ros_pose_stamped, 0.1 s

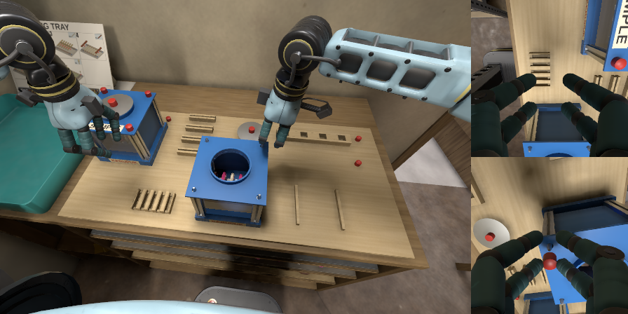R 474 -32 1071, 2 10 -99, -99 17 0, 13, tips 18 -14 131, 19 14 131, -19 15 131, -19 -15 132. L 379 327 1105, 1 0 -100, 100 -1 1, 27, tips 19 22 131, 19 -22 131, -19 -22 131, -19 22 131. Base. Head 7 54. Camera 126 11 1457, 58 7 -81, 13 -99 0
right_pose: {position: {x: 0.4742, y: -0.0322, z: 1.0706}, orientation: {x: -0.644, y: 0.763, z: 0.032, w: 0.040}}
right_gripper: {position: 0.0125}
right_thumb: {thumb_x: 0.0185, thumb_y: -0.0143, thumb_z: 0.1309}
right_index: {index_x: 0.0186, index_y: 0.0145, index_z: 0.1310}
right_middle: {middle_x: -0.0186, middle_y: 0.0154, middle_z: 0.1314}
right_ring: {ring_x: -0.0186, ring_y: -0.0150, ring_z: 0.1319}
left_pose: {position: {x: 0.3792, y: 0.3272, z: 1.1047}, orientation: {x: 0.710, y: 0.704, z: 0.002, w: 0.003}}
left_gripper: {position: 0.0271}
left_thumb: {thumb_x: 0.0186, thumb_y: 0.0216, thumb_z: 0.1314}
left_index: {index_x: 0.0186, index_y: -0.0217, index_z: 0.1305}
left_middle: {middle_x: -0.0186, middle_y: -0.0225, middle_z: 0.1308}
left_ring: {ring_x: -0.0186, ring_y: 0.0218, ring_z: 0.1308}
base: {forward: 0.0000, left: 0.0000, turn_left: 0.000}
head: {pan: 0.126, tilt: 0.942}

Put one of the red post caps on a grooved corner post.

right_pose: {position: {x: 0.4743, y: -0.0313, z: 1.0541}, orientation: {x: -0.644, y: 0.763, z: 0.035, w: 0.035}}
right_gripper: {position: 0.0123}
right_thumb: {thumb_x: 0.0185, thumb_y: -0.0144, thumb_z: 0.1310}
right_index: {index_x: 0.0186, index_y: 0.0142, index_z: 0.1306}
right_middle: {middle_x: -0.0186, middle_y: 0.0103, middle_z: 0.1291}
right_ring: {ring_x: -0.0186, ring_y: -0.0094, ring_z: 0.1303}
left_pose: {position: {x: 0.3793, y: 0.3272, z: 1.1047}, orientation: {x: 0.710, y: 0.704, z: 0.002, w: 0.003}}
left_gripper: {position: 0.0278}
left_index: {index_x: 0.0186, index_y: -0.0220, index_z: 0.1305}
left_middle: {middle_x: -0.0186, middle_y: -0.0226, middle_z: 0.1305}
left_ring: {ring_x: -0.0186, ring_y: 0.0222, ring_z: 0.1308}
base: {forward: 0.0000, left: -0.0001, turn_left: 0.000}
